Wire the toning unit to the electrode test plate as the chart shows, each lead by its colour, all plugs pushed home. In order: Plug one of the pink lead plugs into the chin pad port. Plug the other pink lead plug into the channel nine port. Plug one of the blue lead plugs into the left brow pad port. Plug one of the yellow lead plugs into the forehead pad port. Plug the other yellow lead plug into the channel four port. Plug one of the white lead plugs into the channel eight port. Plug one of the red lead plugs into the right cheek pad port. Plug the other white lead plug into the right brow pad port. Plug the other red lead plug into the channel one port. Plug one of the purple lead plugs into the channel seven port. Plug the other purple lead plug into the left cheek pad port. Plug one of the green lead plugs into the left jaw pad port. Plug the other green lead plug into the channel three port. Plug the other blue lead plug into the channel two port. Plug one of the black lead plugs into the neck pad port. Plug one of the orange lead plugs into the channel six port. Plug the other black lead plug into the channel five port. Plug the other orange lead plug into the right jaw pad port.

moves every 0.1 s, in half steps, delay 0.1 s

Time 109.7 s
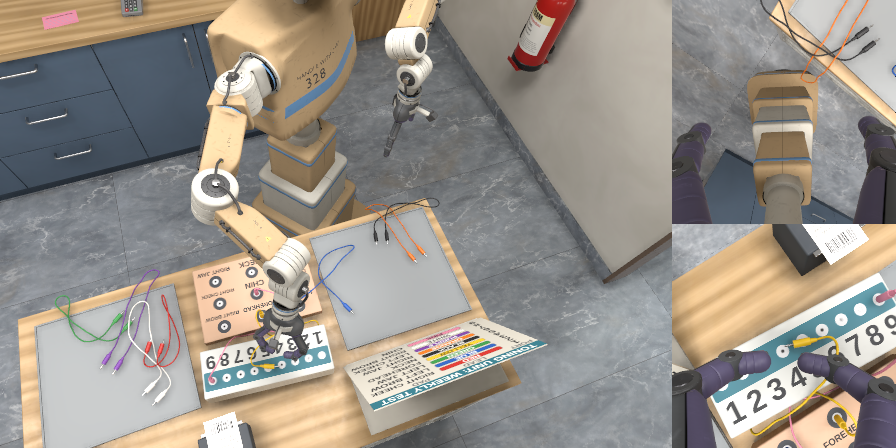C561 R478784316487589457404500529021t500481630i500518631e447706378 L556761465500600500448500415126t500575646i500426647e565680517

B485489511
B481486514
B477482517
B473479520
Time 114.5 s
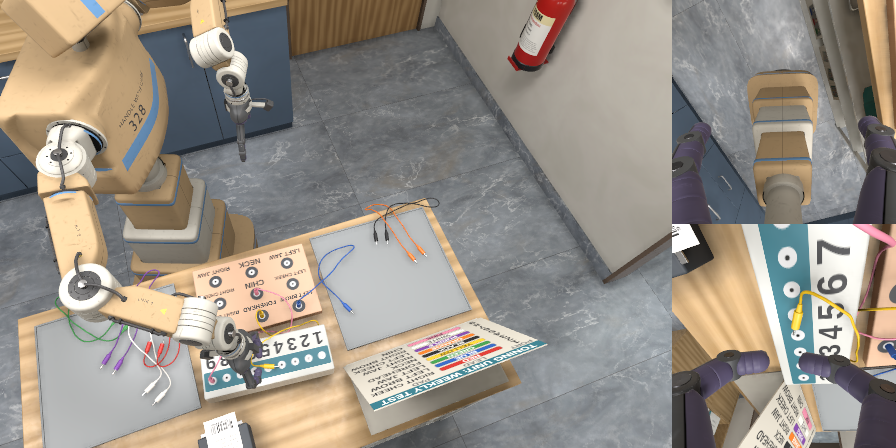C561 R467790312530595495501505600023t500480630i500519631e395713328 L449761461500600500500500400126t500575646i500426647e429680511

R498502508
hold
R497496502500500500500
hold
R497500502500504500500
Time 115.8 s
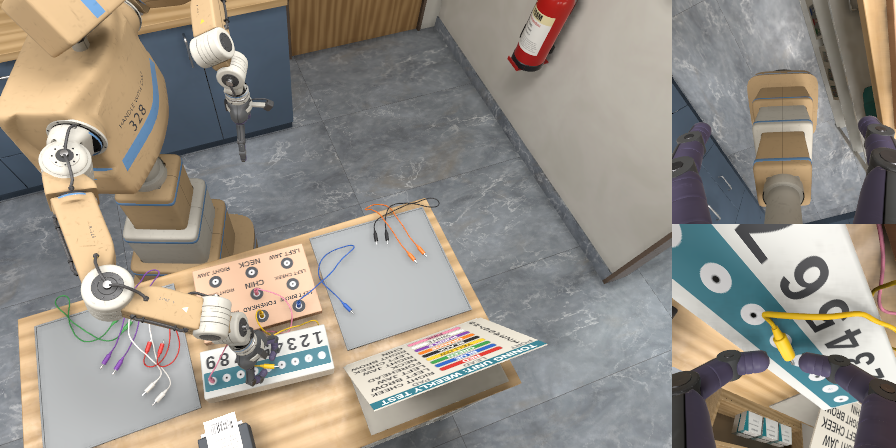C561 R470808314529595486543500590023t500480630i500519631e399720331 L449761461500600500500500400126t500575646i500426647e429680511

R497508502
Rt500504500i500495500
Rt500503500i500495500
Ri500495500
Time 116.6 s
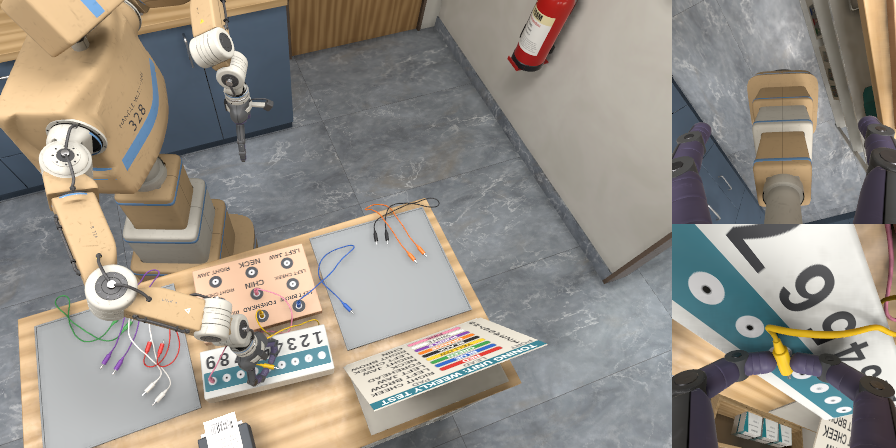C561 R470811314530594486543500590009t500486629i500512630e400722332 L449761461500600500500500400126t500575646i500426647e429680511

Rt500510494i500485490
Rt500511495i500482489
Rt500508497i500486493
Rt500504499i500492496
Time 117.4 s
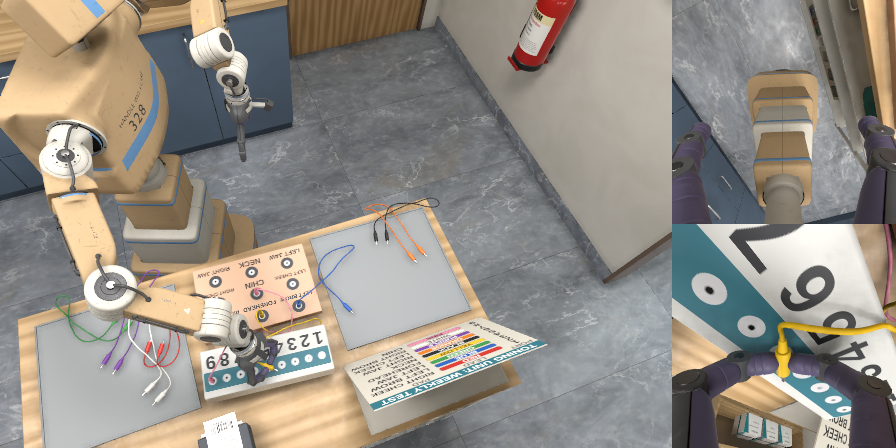C561 R470809314530594486544499590006t500488629i500510630e399721331 L449761461500600500500500400126t500575646i500426647e429680511

R498464504518566483500t500505498i500490494
R497472502521576481500
R497470502521578478500t500507496i500488492
R497468502521574478500t500508495i500486491
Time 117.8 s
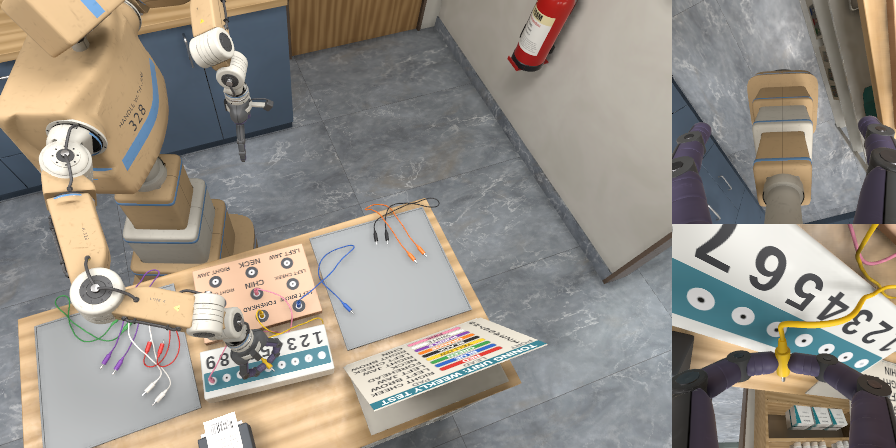C561 R470801314533593483576484563006t500488629i500510630e395719329 L449761461500600500500500400126t500575646i500426647e429680511

R497466502525576476500t500510494i500484489
R498464504525576473500t500511494i500482488
R498464504524574472500t500512493i500480486
R499460503525574469500
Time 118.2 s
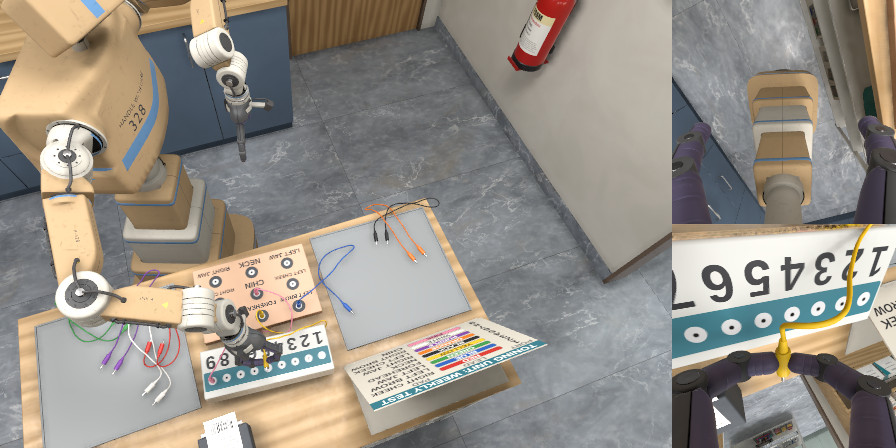C561 R470795314539590479592462508006t500488629i500510630e390718327 L449761461500600500500500400126t500575646i500426647e429680511

R500458500526572468500t500513493i500478485
R504456499527570465500
R509454496527568462500
R518456490528566459500
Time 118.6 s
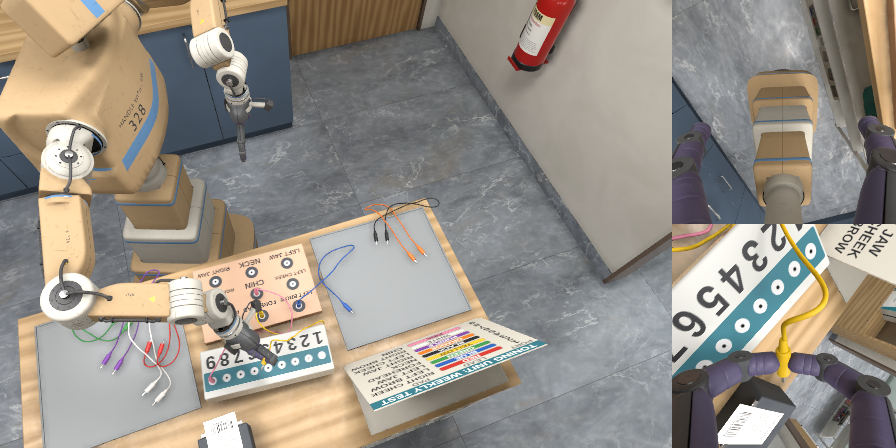C561 R471786313547584472569445453005t500489629i500510630e385716325 L449761461500600500500500400126t500575646i500426647e429680511

R529462485529564457500
R539474479528560452500e506500501
R545484477525556452500
R533490488520542458500
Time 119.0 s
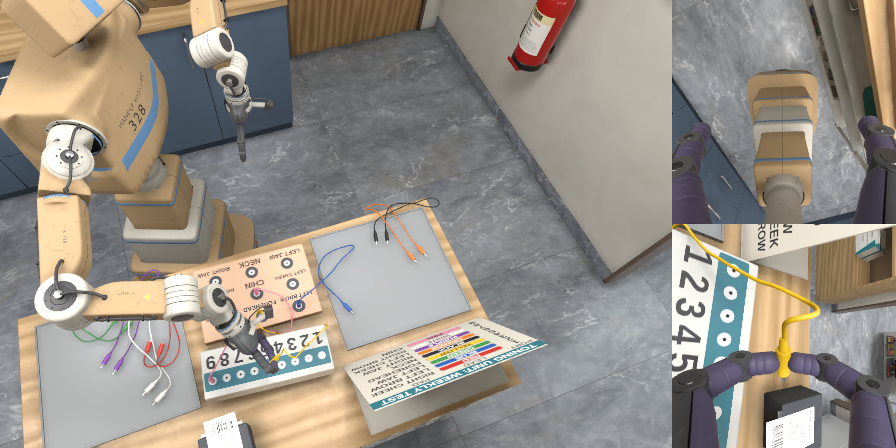C561 R478779309557574463519445419005t500489629i500510630e384715325 L449761461500600500500500400126t500575646i500426647e429680511

R514496503512528468500
R504496509509520474500e490524500
R505496511509518474500t500511494i500480486e491540504
R502502511511520473500t500509495i500483488e486546505
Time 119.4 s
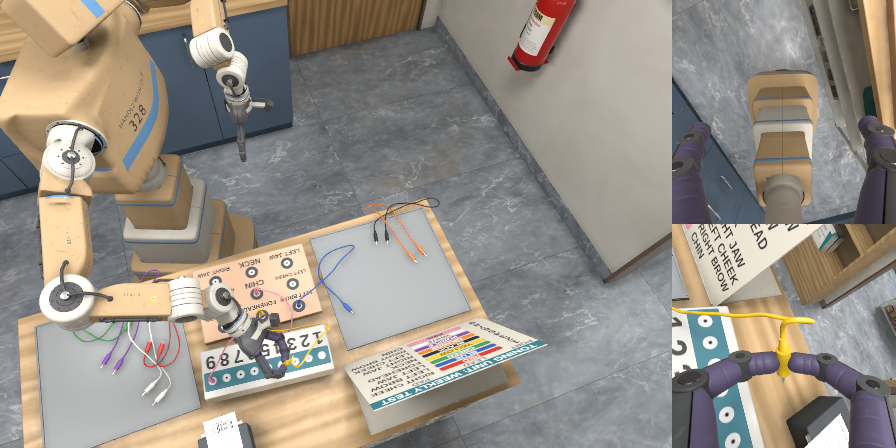C561 R483778308565562456484455412005t500489629i500510630e384718325 L449761461500600500500500400126t500575646i500426647e429680511

R491514518511520466500t500508496i500485490e476544504
R477526527512522461500t500507497i500486491e468542502
R469530533511522456500t500509495i500484489e472554509
R475542527512520453500t500510494i500482487e479588526
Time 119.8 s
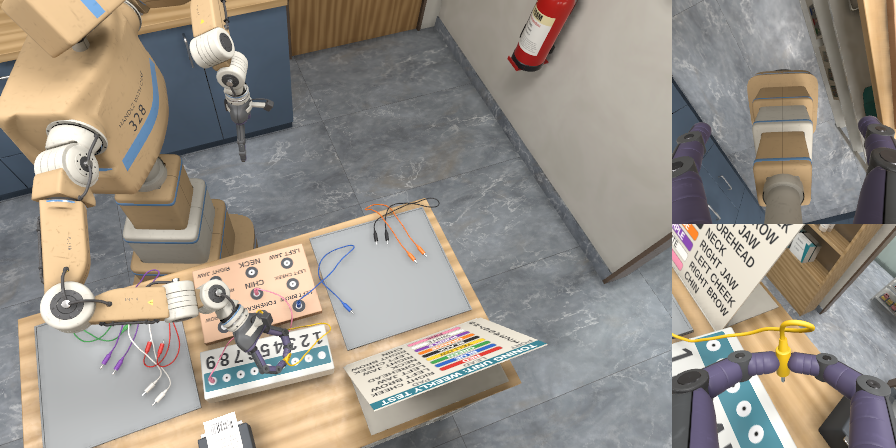C561 R483781311571550451461470413005t500488629i500510630e379727326 L449761461500600500500500400126t500575646i500426647e429680511

R483556514511518452500t500512493i500480486e489620548
R487562506507518454500t500513492i500478484e498626564
R492554506501512466500e507598563
R496544508497506478500e509566549
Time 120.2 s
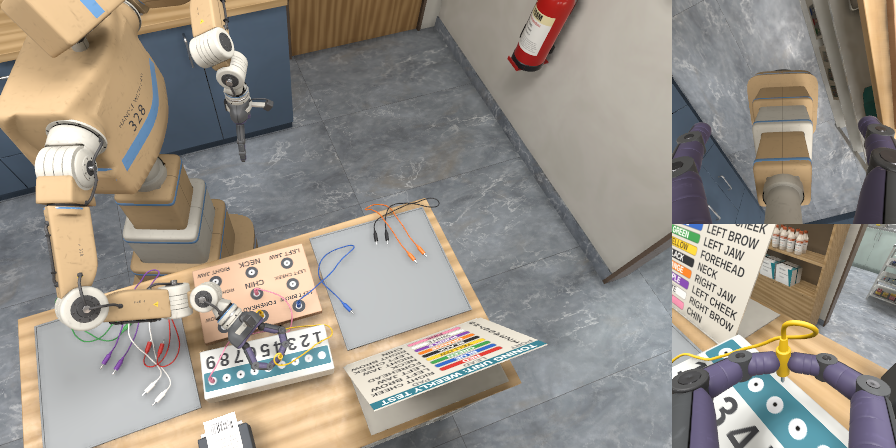C561 R479792314577531444442495418005t500489629i500510630e375748334 L449761461500600500500500400126t500575646i500426647e429680511

R497522507498502489500
Rt500510494i500481486
R498496504499500498500t500506497i500486491
Rt500505498i500489493
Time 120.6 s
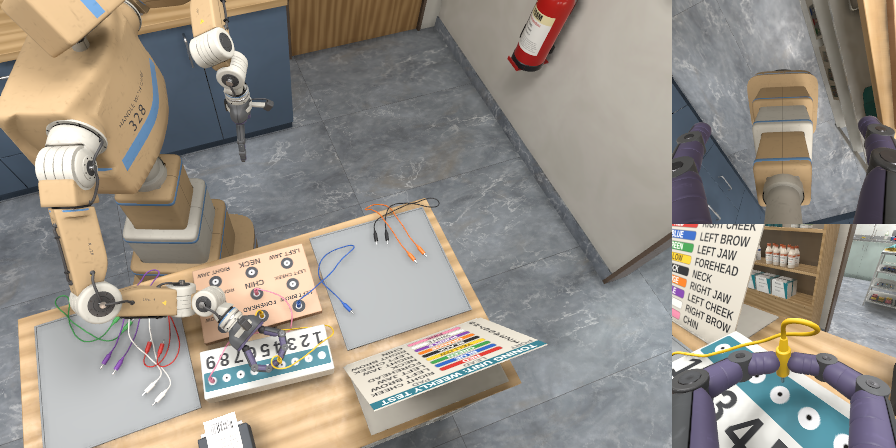C561 R478798315578523441440500420005t500489629i500510630e376756340 L449761461500600500500500400126t500575646i500426647e429680511

R499496503
R499498503
R499504503499500498500
R499512503501500497500
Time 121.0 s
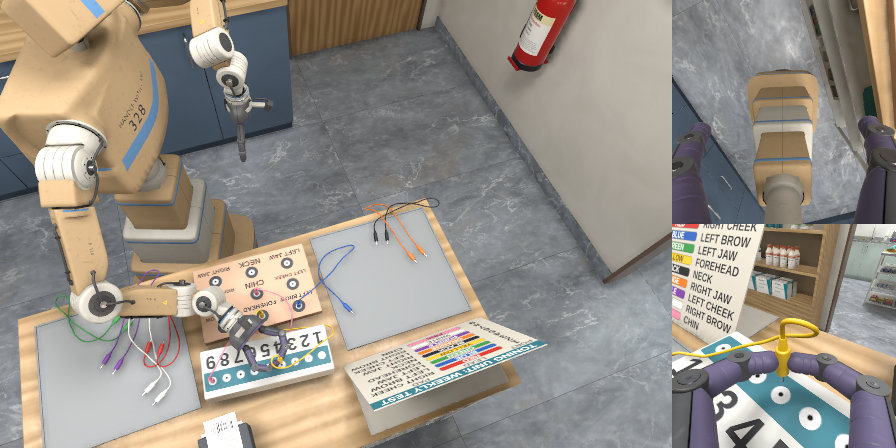C561 R479798315578523441440500420006t500488630i500510630e377756340 L449761461500600500500500400126t500575646i500426647e429680511

R499514503501500497500
R501514504501500497500
R499510503
R498506501
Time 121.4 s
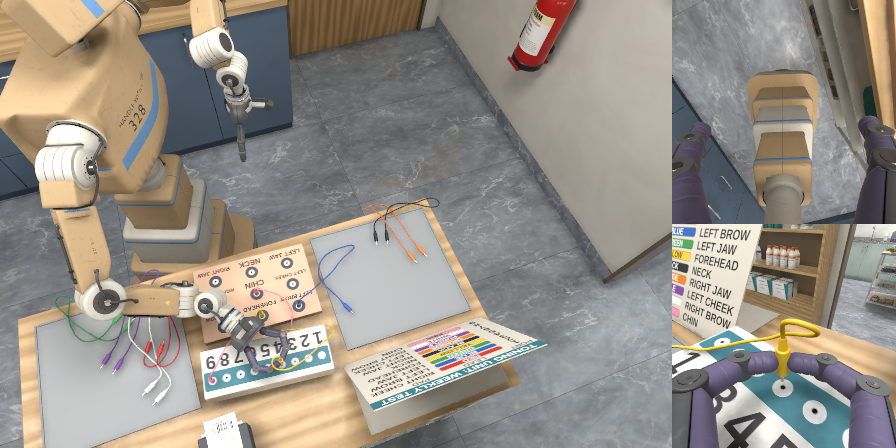C561 R479802315578521441440501420006t500488630i500510630e377759343 L449761461500600500500500400126t500575646i500426647e429680511

R498504501
R499504503
R498504504
R497506502
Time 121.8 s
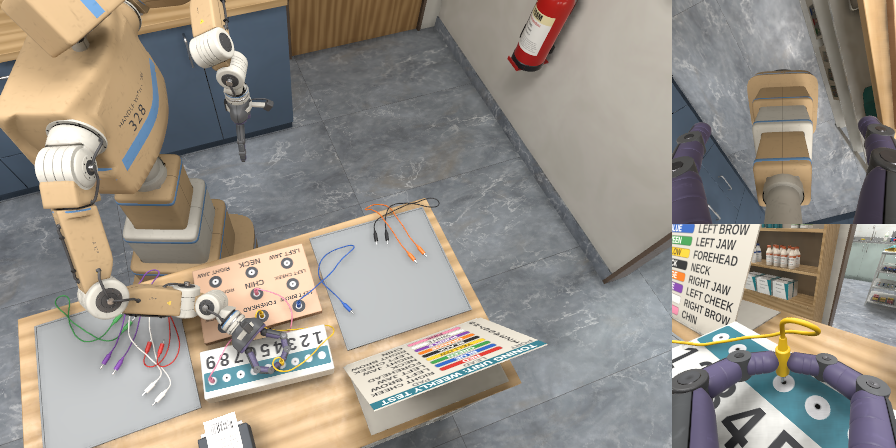C561 R479804315578521441440502420006t500488630i500510630e378760344 L449761461500600500500500400126t500575646i500426647e429680511

hold
Rt500507496i500487492
R498500504t500509495i500485490
Rt500510494i500483488
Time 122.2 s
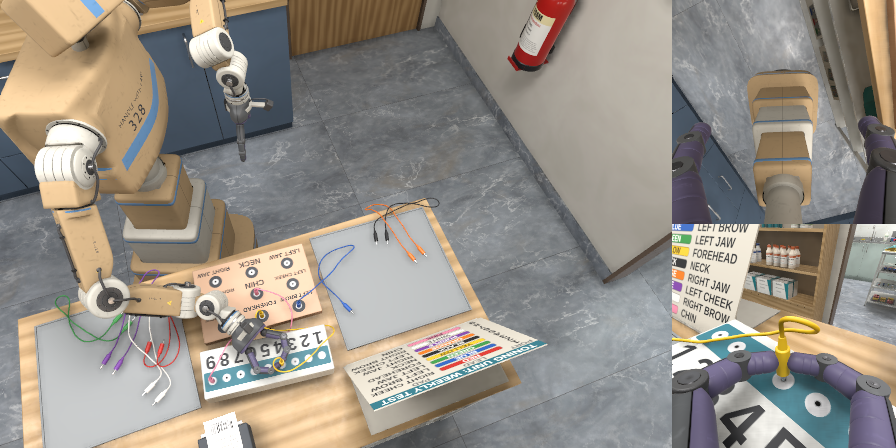C561 R479805315578521441440502420006t500488630i500510630e378761345 L449761461500600500500500400126t500575646i500426647e429680511

Rt500512492i500480485
R498510504t500513492i500478484
R498518504
R498520504
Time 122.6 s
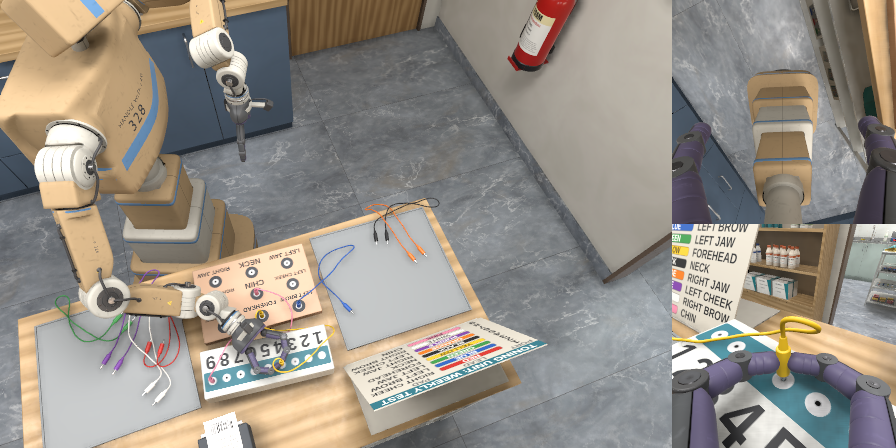C561 R479806315578521441440502420005t500489629i500510630e378761345 L449761461500600500500500400126t500575646i500426647e429680511

R498520504
R498518504
hold
R498502504
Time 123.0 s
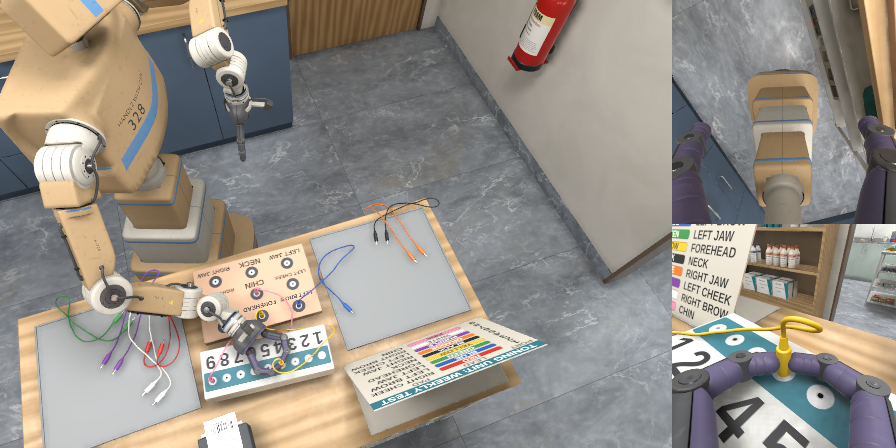C561 R479808315578520441440502420005t500489629i500510630e379763347 L448761461500600500500500400126t500575646i500426647e429680511

R498494504
hold
R498494504
hold
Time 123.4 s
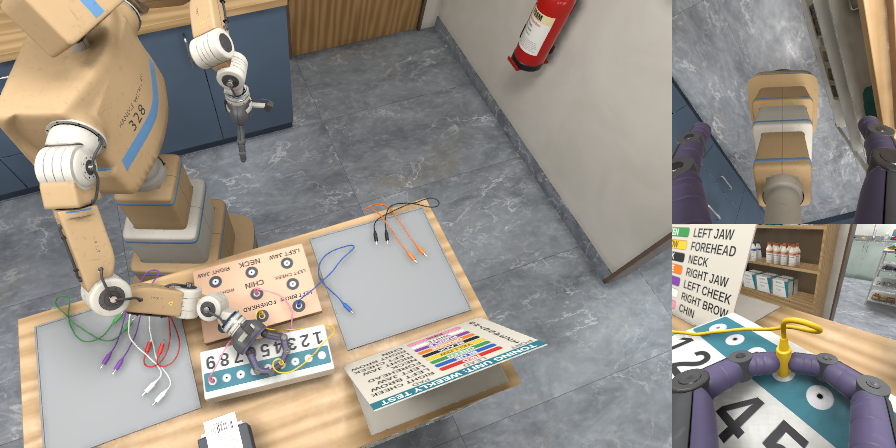C561 R479807315578521442440502420005t500489629i500510630e378762346 L449761461500600500500500400126t500575646i500426647e429680511

hold
R499496503t500509495i500482488
Rt500503498i500493496
Rt500499500i500501500
Rt500497500i500503500
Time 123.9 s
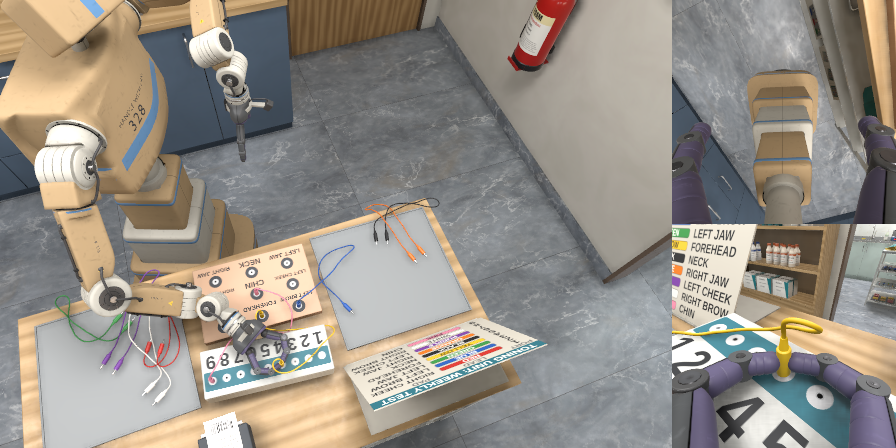C561 R479807315578521442440502420006t500488629i500511631e378762346 L449761461500600500500500400126t500575646i500426647e429680511

Rt500495500i500504500
Rt500493501i500506500
Rt500496501i500506500
Ri500503500
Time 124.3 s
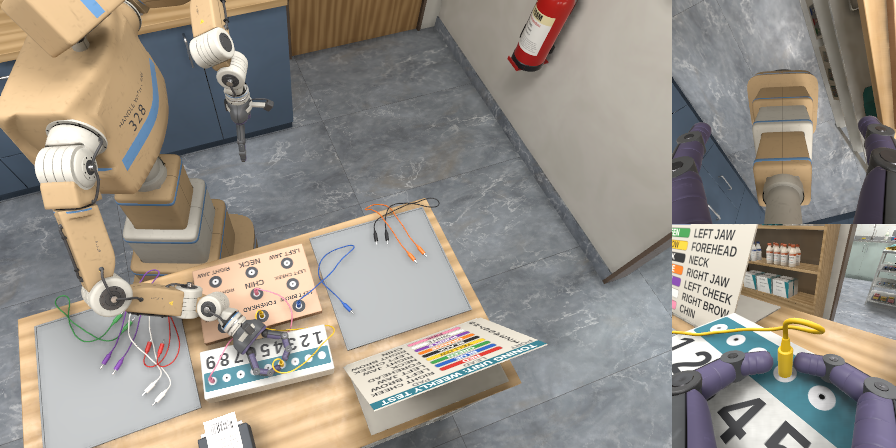C561 R480807315578521442440502420018t500482630i500516631e379762346 L449761461500600500500500400126t500575646i500426647e429680511

hold
Ri500499500
R497496499
hold
hold
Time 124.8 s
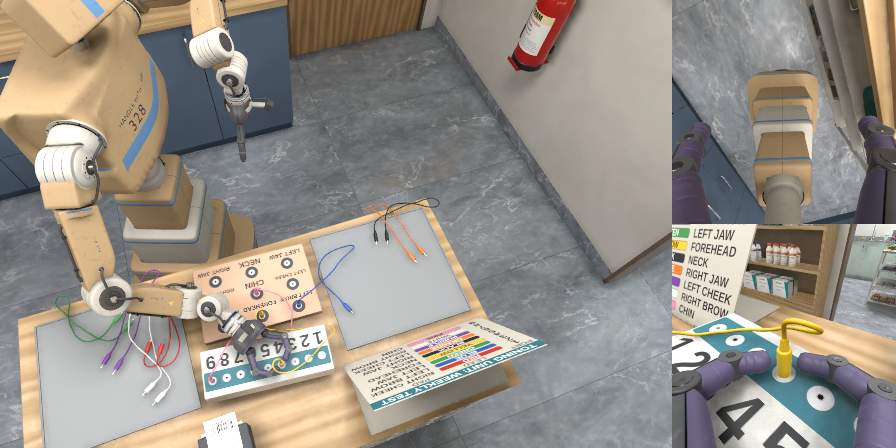C561 R479807315578521441440502420020t500482630i500518631e378762346 L449761461500600500500500400126t500575646i500426647e429680511

hold
R481484515
R465470526
R461450529502500503500e475466464
R466434525508500512500
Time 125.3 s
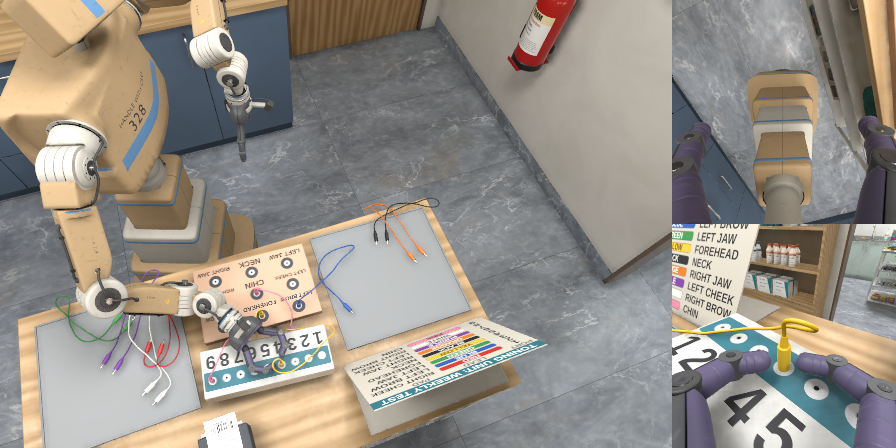C561 R476805317578521442440502420020t500482630i500518631e375761344 L449761461500600500500500400126t500575646i500426647e429680511

R480426516516500523500
R489420512520498530500
R494434509517498525500
R500452510512500518500e492442474
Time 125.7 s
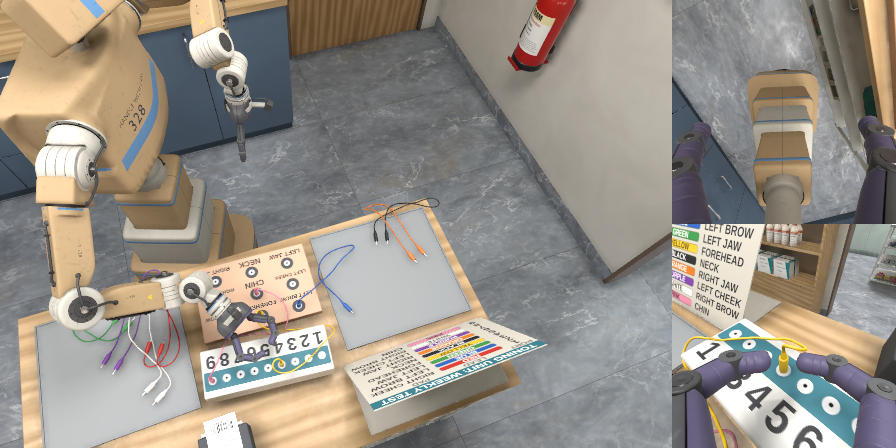C561 R471791321574539445440502420020t500482630i500518631e371744331 L449761461500600500500500400126t500575646i500426647e429680511

R503464512510498515500e477512506
R499466503509500513500e467568530
R494466494508500512500e478600553
R493464490506502513500e513612576
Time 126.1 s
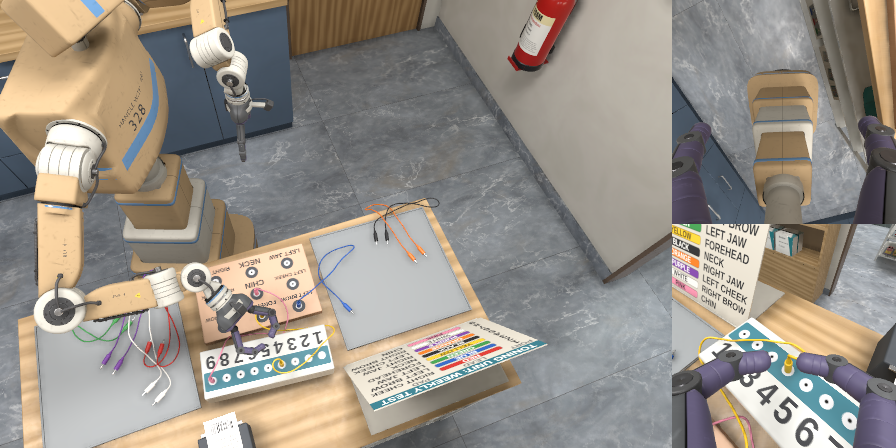C561 R472783323569551449440501420020t500482630i500518631e367743331 L449761461500600500500500400126t500575646i500426647e429680511

R496464493507502514500e559614598
R497464495510502515500e614600618
R498474504509498513500e632562613
R502486511e584522564
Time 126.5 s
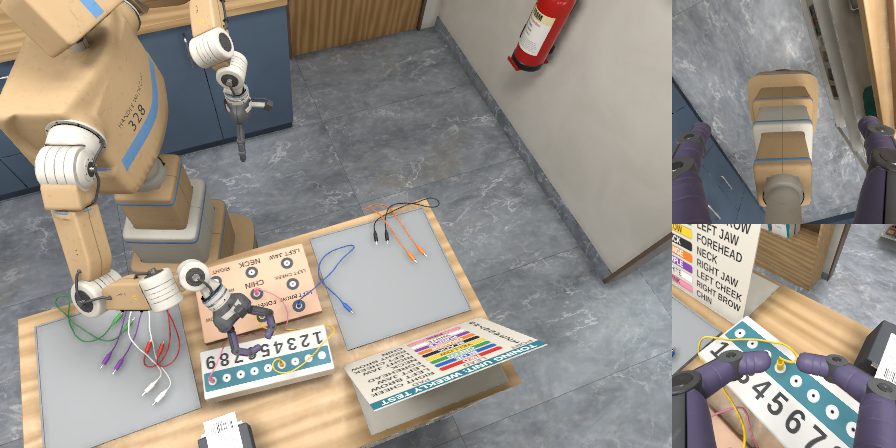C561 R470776320564560452439501421020t500482630i500518631e378766351 L449761461500600500500500400126t500575646i500426647e429680511

Re535502520
hold
hold
hold
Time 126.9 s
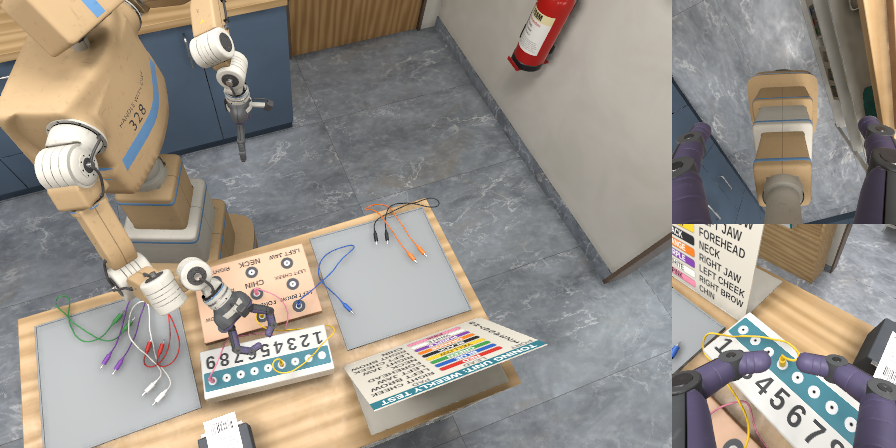C561 R471776321562563454440500420020t500482630i500518631e388770360 L449761461500600500500500400126t500575646i500426647e429680511

R498494504
R498492504
R498492504
hold
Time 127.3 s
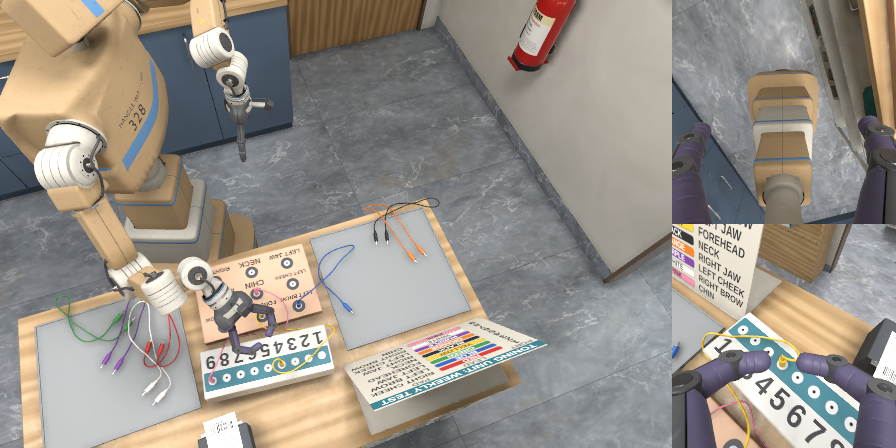C561 R471775321562563454440500420020t500482630i500518631e389769360 L449761461500600500500500400126t500575646i500426647e429680511

hold
hold
B502506500
B508520500
B514534499
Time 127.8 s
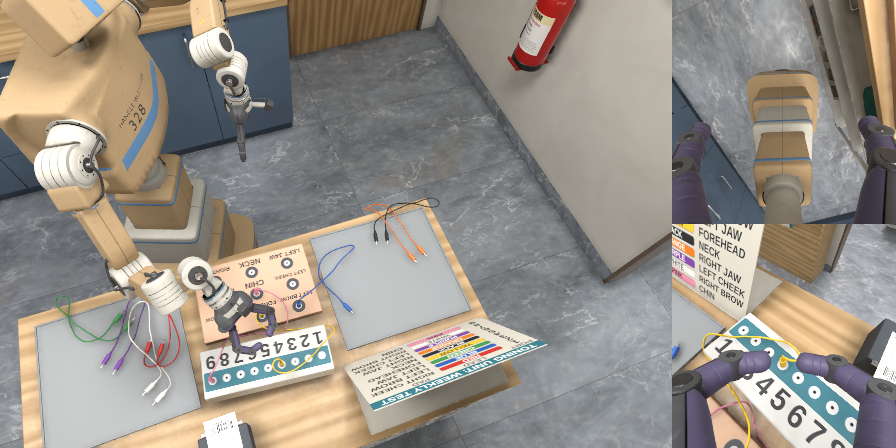C561 R471776322562563454440500420020t500482630i500518631e389769361 L449761462500600500500500400126t500575646i500426647e429680512

B518543498
B519544499
B517539499
B512529499
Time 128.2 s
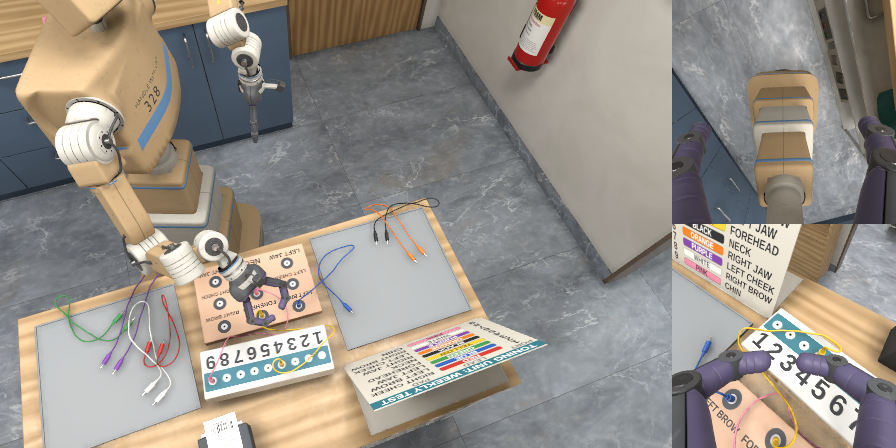C561 R479775340562563453440500420020t500482630i500518631e397769378 L457762480500600500500500400126t500575646i500426647e437680530

B506515500
hold
hold
hold
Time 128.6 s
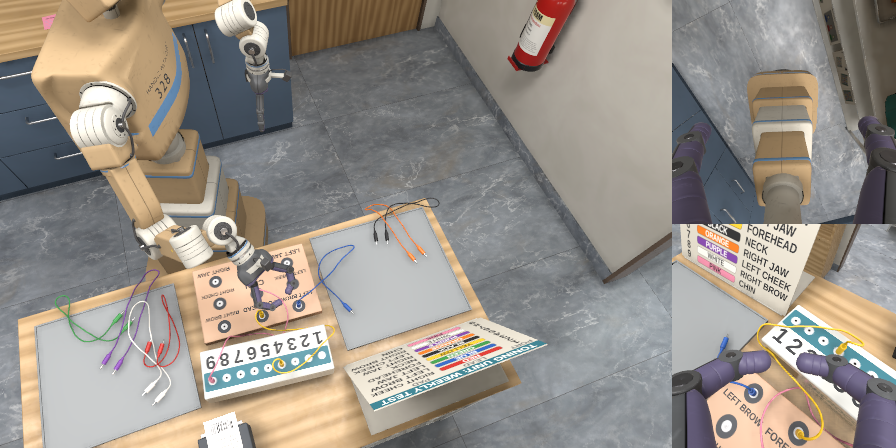C561 R481775347562563453440500420020t500482630i500518631e399769385 L459761487500600500499500400126t500575646i500426647e440680536

hold
R500492510
hold
hold
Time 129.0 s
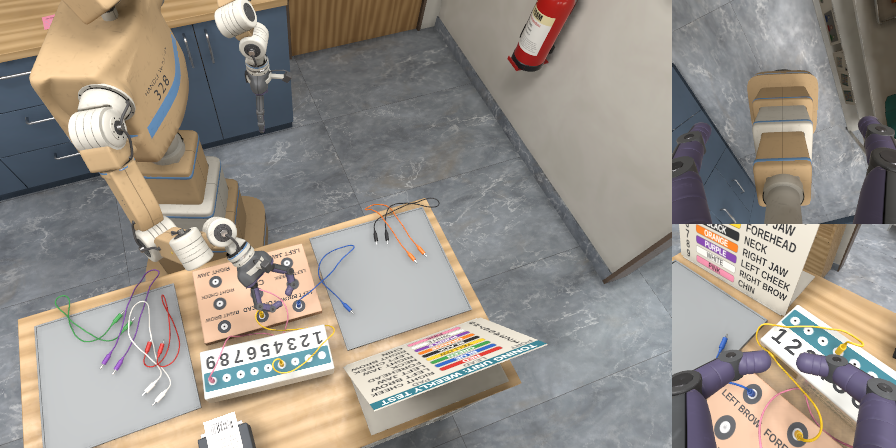C561 R481775346562563454440500420020t500482630i500518631e399769385 L459761487500600500500500400126t500575646i500426647e440680536

hold
hold
hold
R498502504e506520523 L498506504e499510496
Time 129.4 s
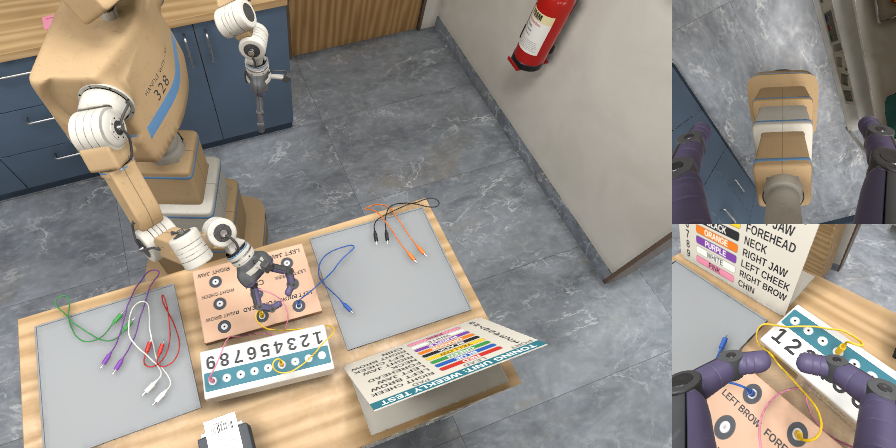C561 R481775346562563454440500420020t500482630i500518631e399769385 L459761486500600500499500400126t500575646i500426647e440680536

R498516504e508546550 L497522502e499524496
R496532505e495560547 L497536502e501538494
R495542503e475560527 L497546502e502548496
R494546502e470558513 L497548502e502548496
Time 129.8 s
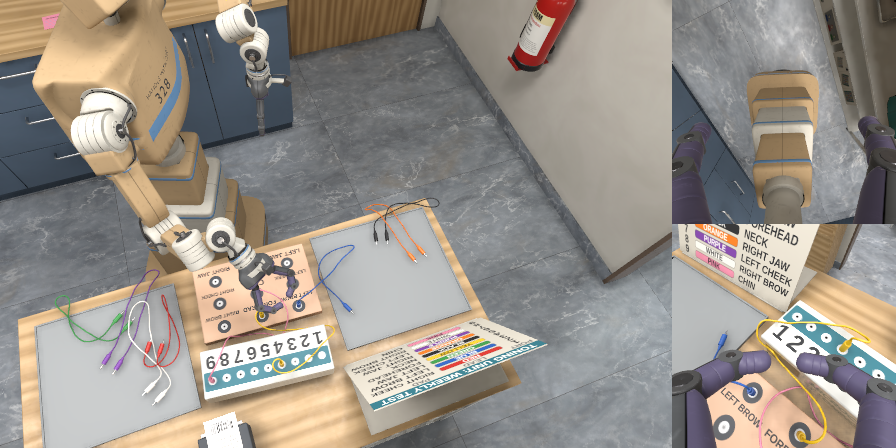C561 R481780347562564454440500420020t500482630i500518631e400778394 L459766486500600500499500400126t500575646i500426647e440684536

R494538502e482552512 L497542502e501544497
R496534501e489548512 L497536502e501542497
R496532501e492546510 L498536504e501542497
R497526502e498544511 L498530504e498538497
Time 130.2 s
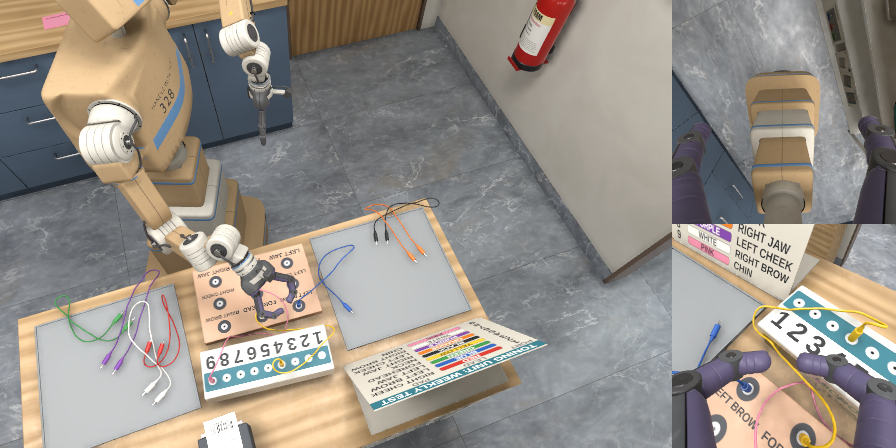C561 R481790346562564454440501420020t500482630i500518631e398790400 L459776486500600500499500400126t500575646i500426647e441694536

R497514502e505536511 L497516502e496526498
Re501516502
R496496501
hold
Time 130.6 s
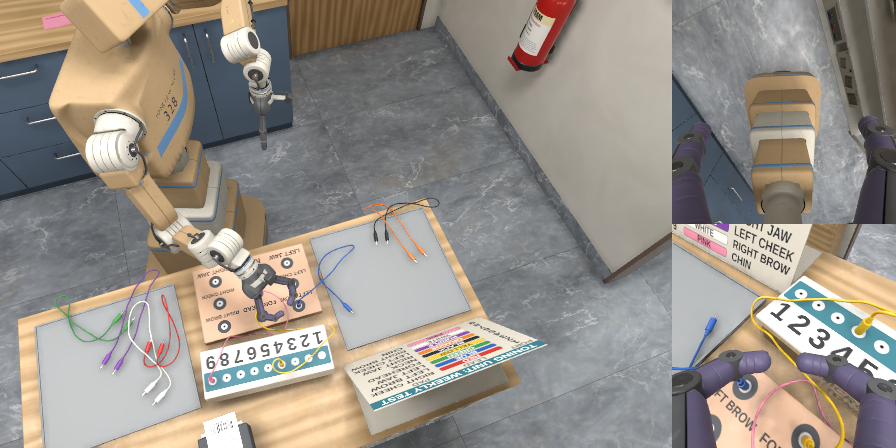C561 R481795347562564454440500420020t500482630i500518631e399797404 L459781486500600500499500400126t500575646i500426647e440700536

hold
L498500504
R497486502503508493500t500498500i500502500
R497464502510520483500
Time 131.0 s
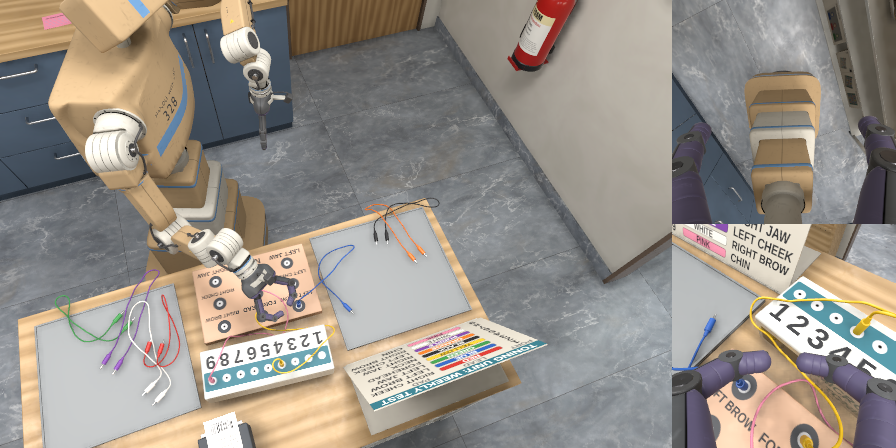C561 R481795346562563454440500420020t500482630i500518631e398797403 L459781486500600500499500400126t500575646i500426647e441699536

R487446499519532470500t500499500
R471442493525540462500
R452462486526544456500
R442498482526540456500
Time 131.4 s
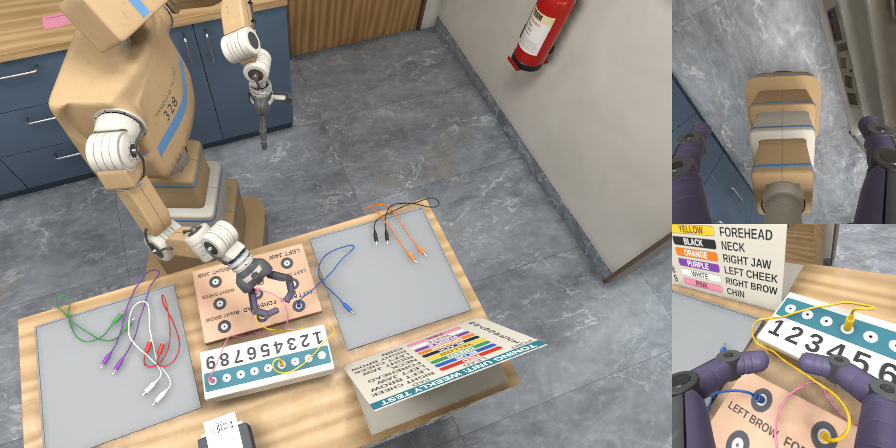C561 R478785345563557447426523437023t500480630i500519631e394796397 L459781486500600500499500400126t500575646i500426647e441699536

R444520482521532464500
R462530490511520478500e427498484
R472524487496508498500e428478447
R473514485479498519500e435442394
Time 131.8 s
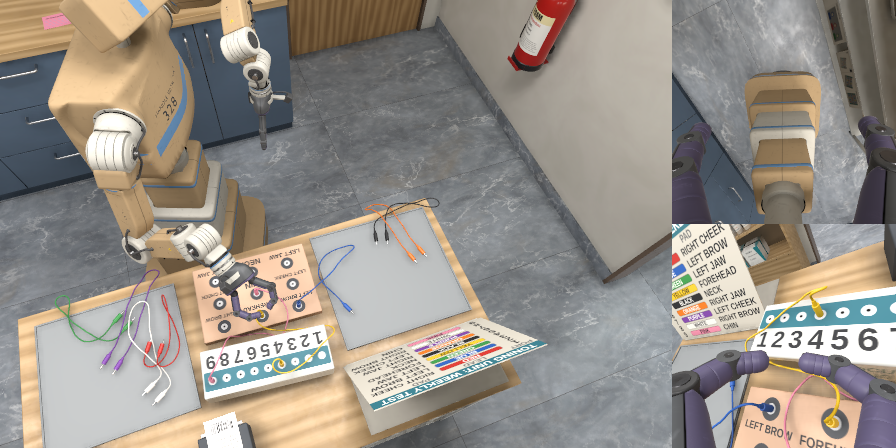C561 R468788342564549440424551461023t500480630i500519631e378798395 L459781486500600500499500400126t500575646i500426647e441700536

R470506484469492533500e443392345
R466504482466490540500e470344327
R463502481463490545500e504314350
R463502481462492547500e535320394
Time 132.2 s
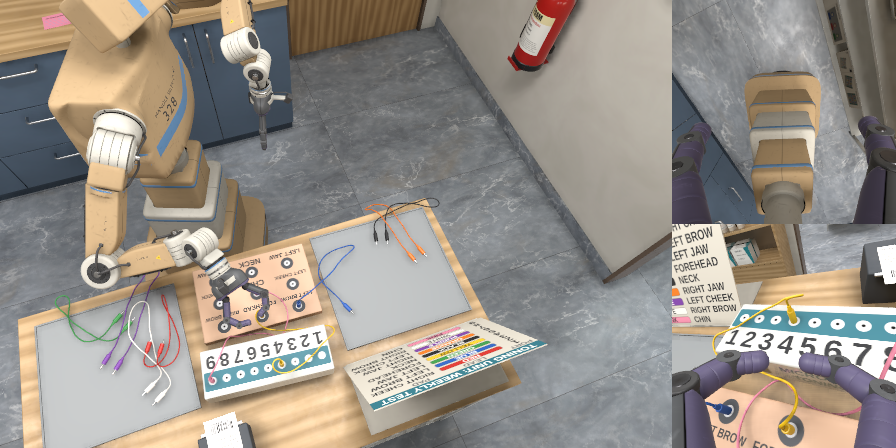C561 R461791338556549433418526449023t500480630i500519631e365775366 L459781486500600500499500400126t500575646i500426647e441700536

R460500481463492552500e549362438
R455500477460492556500e543406471
R449502474459492561500e519444489
R442502472462492569500e487494499
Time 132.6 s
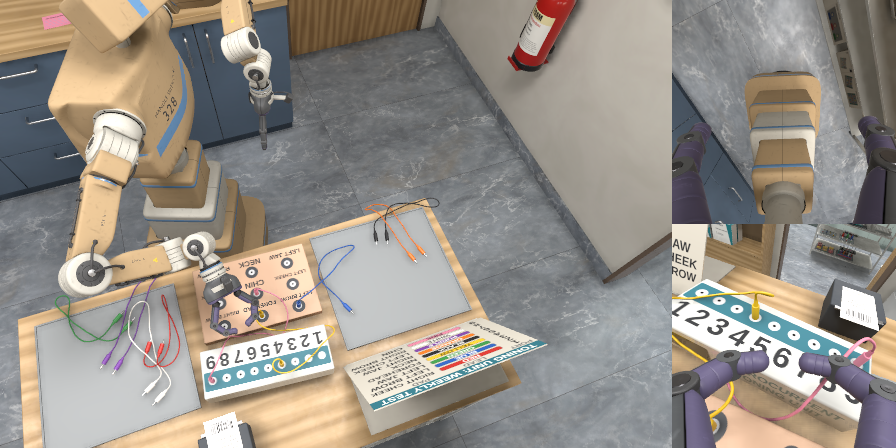C561 R453793332543547423421478442023t500480630i500519631e375741349 L459781486500600500499500400126t500575646i500426647e441700536

R433502466464494575500e460530508
R428504462470492581500e447548514
R429504459481492583500e447556519
R429506456493492582500e441576530
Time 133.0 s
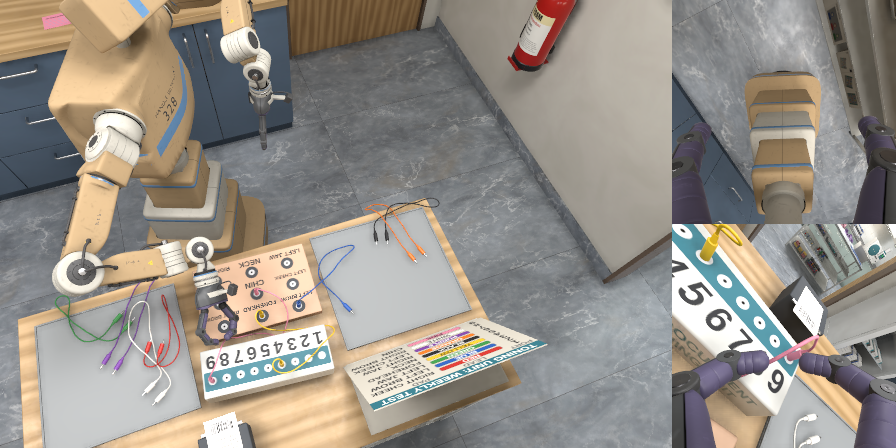C561 R440794324523544413453427450023t500480630i500519631e369744350 L459781486500600500499500400126t500575646i500426647e441699536

R428506454504490582500e440594548
R427504453516486581500e451620570
R430504453527482576500e485624578
R428506454538478571500e526616577
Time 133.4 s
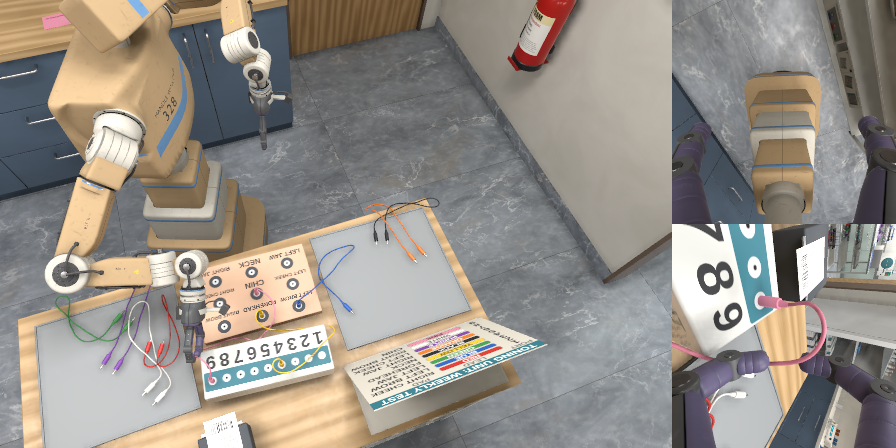C561 R424796314501554416507416446023t500480630i500519631e356764361 L459781486500600500499500400126t500575646i500426647e441699536

R435506457545474563500
R439508459550472556500
R441510460552470549500
R444514463555466542500
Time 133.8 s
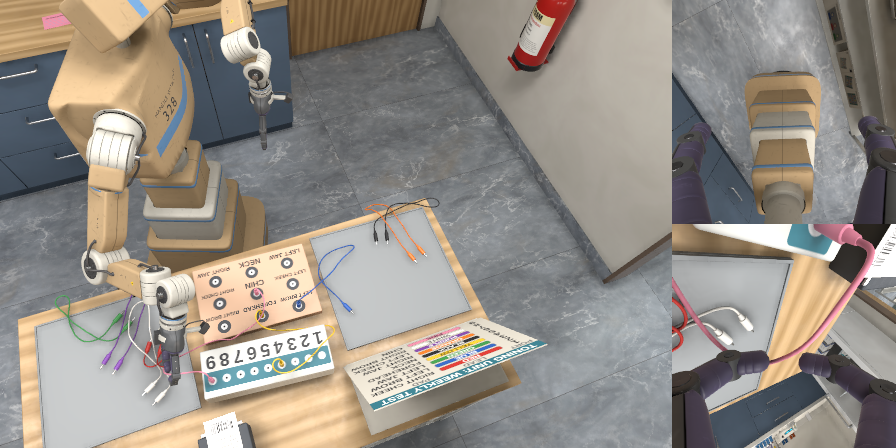C561 R410800305484576437552452429023t500480630i500519631e367784374 L459781486500600500499500400126t500575646i500426647e441700536

R451518470551468533500
R465528480537476523500
R475532488525484515500t500495503
R482516495510492508500t500491505
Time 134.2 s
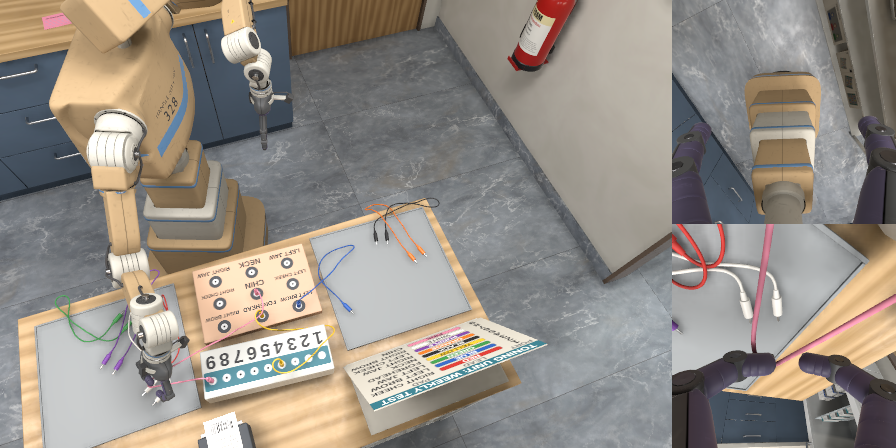C561 R401806299475590464575495434017t500486626i500519631e379782370 L460781486500600500499500400126t500575646i500426647e441700537

Rt500488507
Rt500486508
Rt500485509
Rt500484509
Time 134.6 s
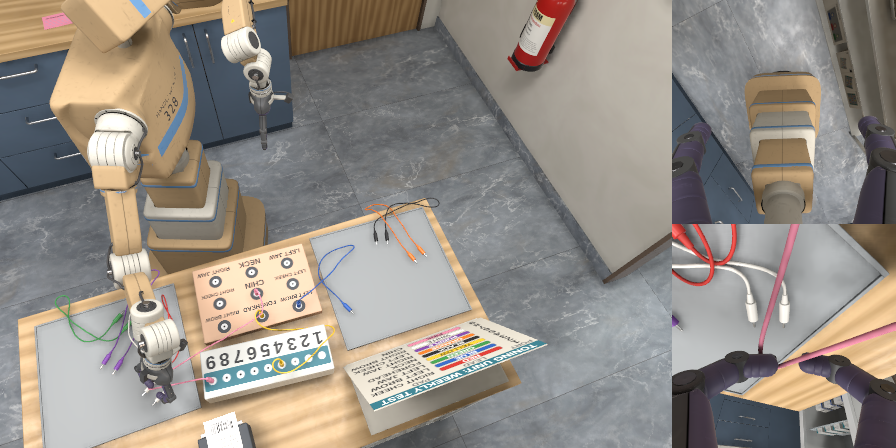C561 R401808299473591468577500437016t500487625i500519631e380781370 L459781486500600500499500400126t500575646i500426647e441699537

R488502496t500483509
R486522493t500483508
R484544491t500483508
R482558491497500499500t500482509
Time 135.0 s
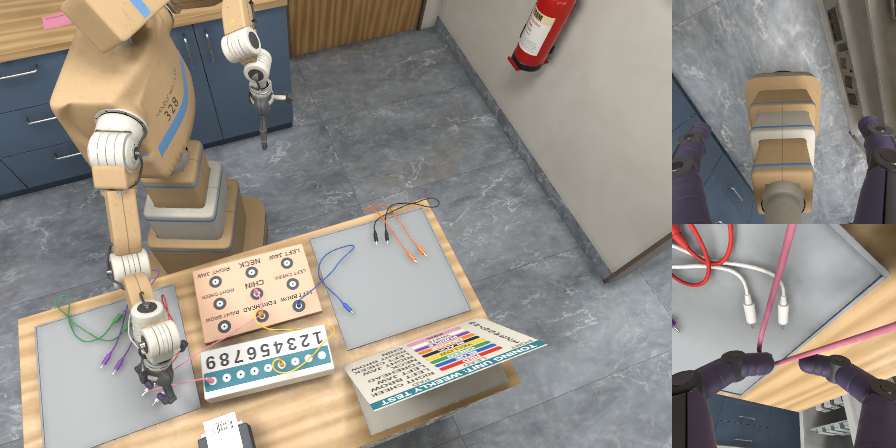C561 R401811299473591468577500437019t500484627i500519631e380781370 L460781486500600500499500400126t500575646i500426647e441699536

R482562491497498499500t500481510
R484556491t500479511
R488548489t500477512
R490538485t500474513
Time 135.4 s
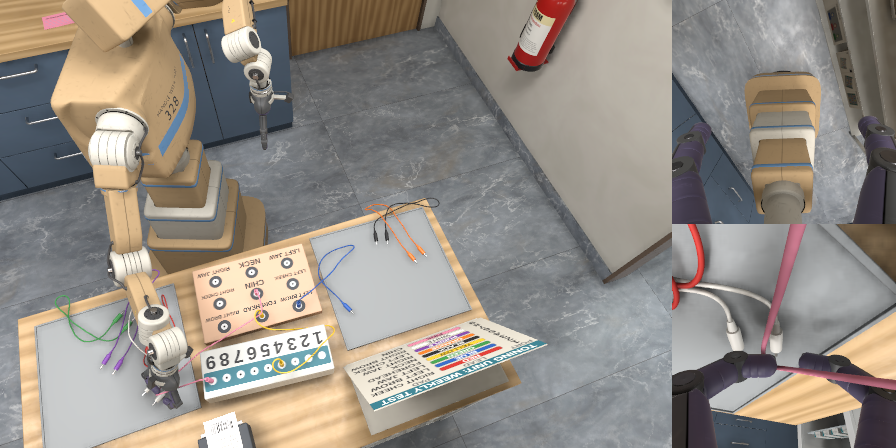C561 R402821297473590466578500438016t500487624i500519631e379783371 L460781487500600500500500400126t500575646i500426647e440699536

R489530483t500489511i500495500
Rt500495508
Rt500496507i500495500
Rt500494509i500495500
